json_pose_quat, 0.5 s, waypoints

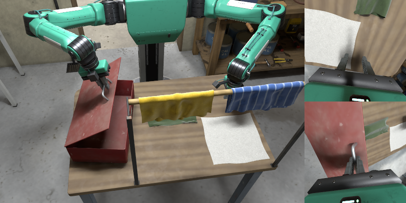R 603 -286 283, 5 29 -96, 17 94 29, 10. L 621 273 117, 0 0 -100, -100 0 0, 44. Base. Camera 1380 -193 1091, -63 9 -77, 14 99 0
{"right": {"position": [0.603, -0.286, 0.283], "rotation": [0.011, 0.086, 0.986, 0.146], "gripper": 0.010}, "left": {"position": [0.621, 0.273, 0.117], "rotation": [0.001, -0.707, 0.708, 0.000], "gripper": 0.044}, "base": [0.000, 0.000, 0.000]}

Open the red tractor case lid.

{"right": {"position": [0.594, -0.341, 0.323], "rotation": [0.018, 0.081, 0.974, 0.209], "gripper": 0.007}}
